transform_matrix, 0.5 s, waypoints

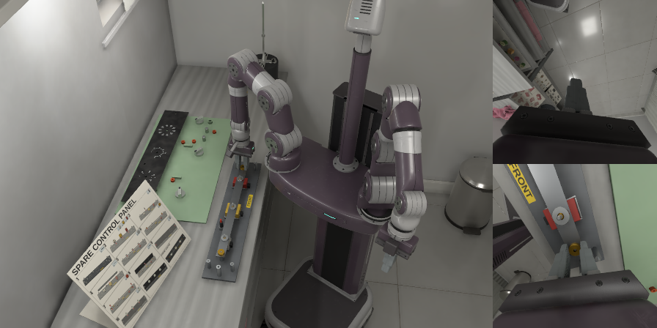R 23 -414 892, 1 1 -100, 33 -94 -1, 22. L 288 331 1143, 22 0 -98, 0 100 0, 0. Base. Camera 1127 557 2309, -55 -47 -69, -63 78 -3
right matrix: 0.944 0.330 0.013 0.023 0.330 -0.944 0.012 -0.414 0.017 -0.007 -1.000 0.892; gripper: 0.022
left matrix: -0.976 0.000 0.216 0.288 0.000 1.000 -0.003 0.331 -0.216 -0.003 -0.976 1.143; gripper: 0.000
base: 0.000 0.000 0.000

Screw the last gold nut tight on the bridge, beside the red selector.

right matrix: 0.686 -0.727 0.003 0.022 -0.727 -0.686 0.003 -0.416 0.000 -0.004 -1.000 0.892; gripper: 0.016
left matrix: -0.976 0.000 0.217 0.288 0.000 1.000 -0.002 0.330 -0.217 -0.002 -0.976 1.143
